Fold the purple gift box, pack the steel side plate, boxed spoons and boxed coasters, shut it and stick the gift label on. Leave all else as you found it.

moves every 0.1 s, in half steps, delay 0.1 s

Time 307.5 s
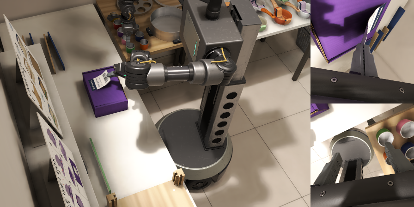C551 R486874654500600500480500598080e485781710 L466887600425561526434429476000e502805530

L512540504500500500516e495538503
L507524503e498522501
hold
L500504500
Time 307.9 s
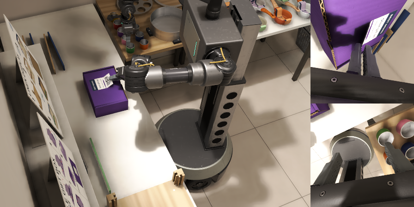C551 R486874654500600500480500598080e485781710 L468893600425560526434428476013e501812531

hold
hold
hold
hold
hold
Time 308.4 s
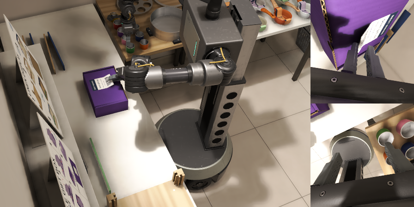C551 R486874654500600500480500598080e485781710 L468894600425561526434429476016e501812531

L500498500
hold
hold
hold
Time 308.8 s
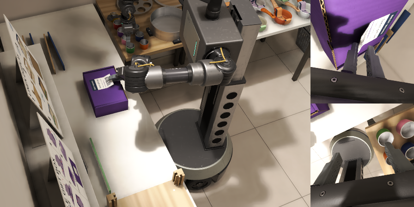C551 R486874654500600500480500598080e485781710 L468893600425561526434429476016e501812531

L512496504
L521492505500500500503
L528484505501500494500
L526480502504500485523
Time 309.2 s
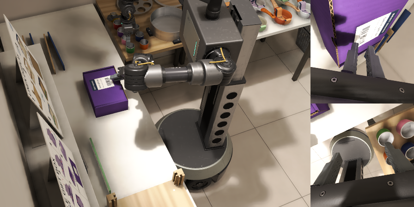C551 R486874654500600500480500598080e485781710 L471892601425561526434429476016e500811533

L504482492510498464500
L478490481518498444525
L459494475523500431500e535484399
L455502473525500430519e526500429
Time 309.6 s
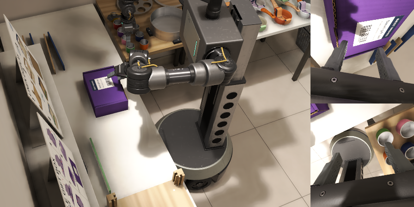C551 R487874654500600500480500598080e485781710 L470890599444577531417452470058e503806525

L453514477524500435500e513518462
L454528478520500445500e500532490
L467532484514500464500
L484530491506500481500
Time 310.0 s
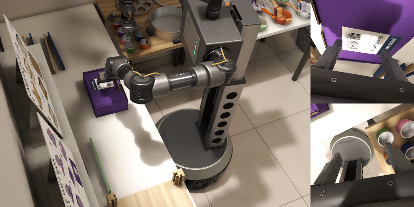C551 R486874654500600500480500598080e485781710 L461893594479588543406495466072e506809515

L498524497
L500516500
hold
L500504500
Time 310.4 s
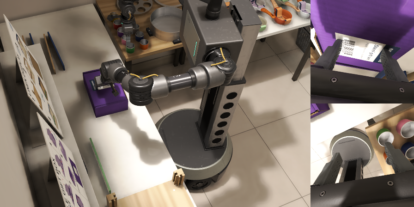C551 R487874654500600500480500598080e485781710 L460897593484588544406500466072e505812516

L499496503
L498488508
L493484524
L487488538
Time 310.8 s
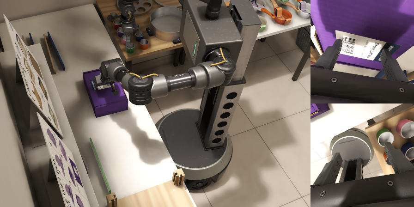C551 R486874654500600500480500598080e485781710 L460896594484588544406500466072e505812516

L483496546
L484502545
L490508528
L496510512
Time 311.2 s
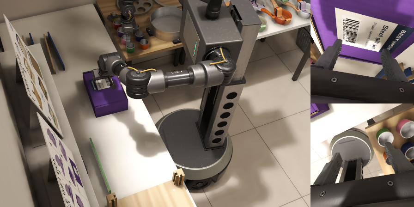C551 R486874654500600500480500598080e485781710 L456895603484588544406500466072e503812524

L498512501
L500512500
hold
hold
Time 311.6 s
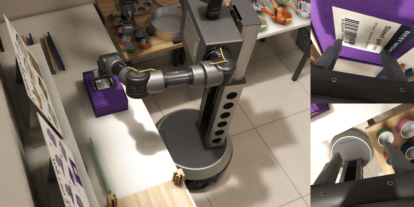C551 R487874654500600500480500598080e485781710 L456897604483588544406499466072e502814526

hold
L503486498
L508468494
L522452483e512458472
L541450467502500499504
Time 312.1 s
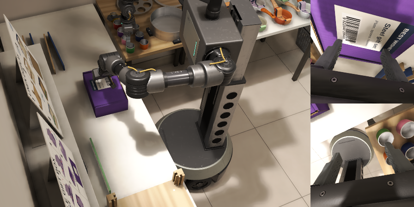C551 R486874654500600500480500598080e485781710 L457895603483588544406499466072e502812525

L554450456
L562452448500502500506
L563452447
L563452447
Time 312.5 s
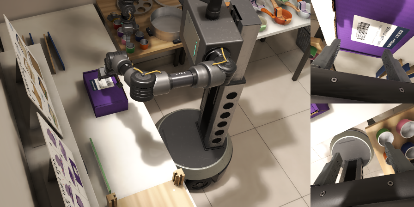C551 R486874654500600500480500598080e485781710 L466885595483588544406500466078e508804514

L564450449
L561454451
L541472467e531474464
hold
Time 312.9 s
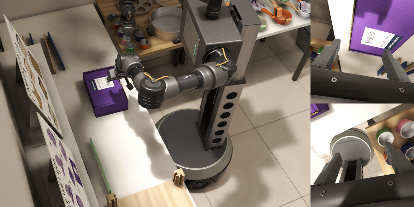C551 R486874654500600500480500598080e485781710 L479875585483588544406499466078e516797500

hold
L498500501
L500500500
hold
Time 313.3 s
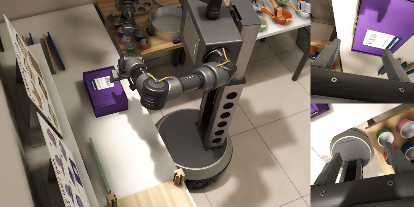C551 R486874654500600500480500598080e485781710 L481874583484588544406500466078e518796499

hold
hold
hold
hold
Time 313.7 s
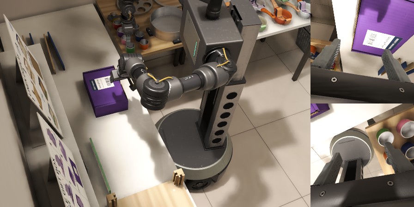C551 R487874654500600500480500598080e485781710 L481874583484588544406500466078e518796499

hold
hold
hold
hold
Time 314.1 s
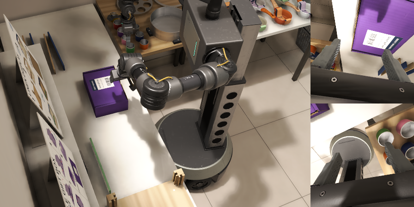C551 R486874654500600500480500598080e485781710 L481874583484588544406500466078e518796499

hold
hold
hold
hold
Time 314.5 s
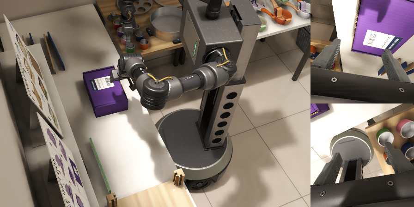C551 R486874654500600500480500598080e485781710 L481874583484588544406500466078e518796499

done
